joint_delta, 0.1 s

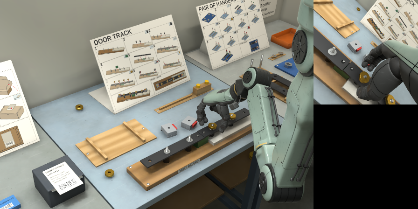R joints 25 -2 118 25 -89 -39, 504 -84 932, 0 0 -100, 94 34 0, 54, tips 15 19 149, 31 93 150, 8 93 150, -13 48 79. Torso joints 736. Base. Camera -394 662 1812, 71 -41 -57, -48 -88 4

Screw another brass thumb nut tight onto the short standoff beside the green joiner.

R510507492520483463491t505507500i500494500m500495500r500501499 B500500500
